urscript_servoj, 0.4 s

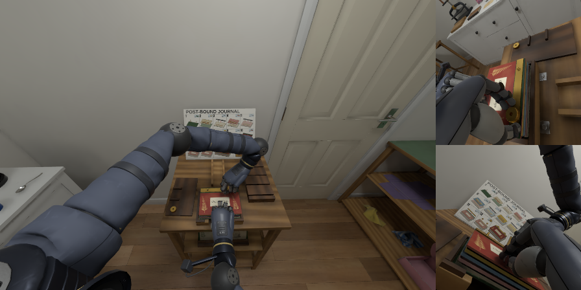R joints -12 0 -54 110 -69 -36 57, 397 121 77, 68 26 -69, 65 24 72, 0, tips 12 49 122, 21 52 126, 4 54 127, -13 51 122, -27 52 109. L joints 88 7 -112 64 109 -105 -164, 508 95 87, 0 0 -100, 77 -64 0, 30, tips 14 -24 125, 24 -68 126, 6 -69 126, -10 -41 66, -21 -39 60. Torso joints 759. Base. Camera 130 27 632, 74 25 -63, 32 -95 0
servoj([-0.2112, -0.0059, -0.9377, 1.9253, -1.1973, -0.6291, 0.9939]) # right
rq_move(255) # right
set_thumb([0.012, 0.049, 0.122]) # right
set_index([0.021, 0.052, 0.126]) # right
set_middle([0.004, 0.054, 0.127]) # right
set_ring([-0.013, 0.051, 0.122]) # right
set_little([-0.027, 0.052, 0.109]) # right
servoj([1.5347, 0.1189, -1.9594, 1.1097, 1.8943, -1.8275, -2.8698]) # left
rq_move(176) # left
set_thumb([0.014, -0.024, 0.125]) # left
set_index([0.024, -0.068, 0.126]) # left
set_middle([0.006, -0.069, 0.126]) # left
set_ring([-0.010, -0.041, 0.066]) # left
set_little([-0.021, -0.039, 0.060]) # left
set_torso([0.759])
set_base([0.000, 0.000, 0.0000])

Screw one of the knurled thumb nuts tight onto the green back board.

servoj([-0.2091, -0.0067, -0.9351, 1.9188, -1.1936, -0.6303, 0.9937]) # right
set_thumb([0.015, 0.048, 0.121]) # right
set_index([0.020, 0.048, 0.124]) # right
set_middle([0.004, 0.049, 0.125]) # right
set_ring([-0.013, 0.051, 0.121]) # right
set_little([-0.027, 0.053, 0.109]) # right
servoj([1.5012, 0.1788, -1.8955, 1.0301, 2.0564, -1.7819, -2.5388]) # left
set_index([0.023, -0.068, 0.125]) # left
set_little([-0.021, -0.040, 0.060]) # left
set_base([0.000, 0.000, -0.0001])
